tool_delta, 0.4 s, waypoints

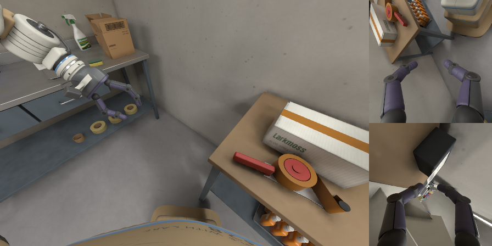R 887 354 89, 90 35 -25, 43 -82 38, 28, tips 0 -23 146, 0 22 147. L -174 262 291, 62 78 -4, -76 60 -25, 55, tips 0 36 146, 0 -36 146. Base. Head 4 48. Camera 454, 0 75 67, 100 0 0

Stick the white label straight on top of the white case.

R500498510500500500501t500500500i500500500 L500500500500500500501t500500500i500499500
